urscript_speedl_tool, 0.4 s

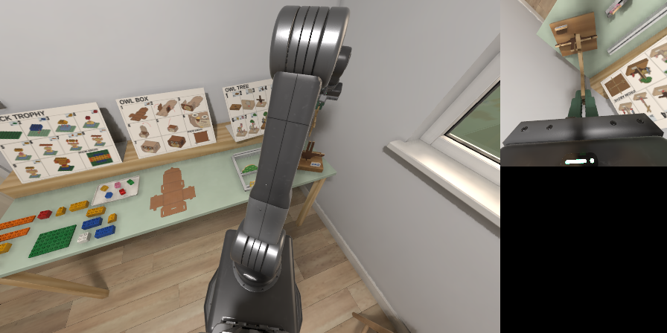R 308 363 708, 13 91 40, -95 0 32, 5. Base. Camera 711, 0 73 68, 100 0 0

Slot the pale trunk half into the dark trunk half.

speedl(in_tool([0.028, -0.046, 0.015, -0.11, -0.01, -0.24]), a=5)
rq_move(255)
set_base([0.000, 0.000, 0.000])
